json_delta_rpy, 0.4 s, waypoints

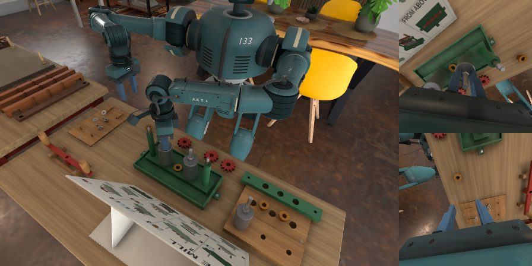R 319 -298 988, 0 1 -100, 99 -16 0, 46. L 444 -81 937, 1 0 -100, -81 -58 0, 22. Base. Camera 846 181 1475, -66 -24 -72, -38 92 5

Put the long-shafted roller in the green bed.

{"right": {"position": {"x": -0.1, "y": 0.0, "z": -0.1}}, "left": {"position": {"x": 0.0, "y": 0.0, "z": 6.0}, "rotation": {"roll": 0.0, "pitch": -0.3, "yaw": -0.2}, "grip": 0.24}, "base": {"forward": -0.1, "left": -0.2, "turn_left": 0.0}}
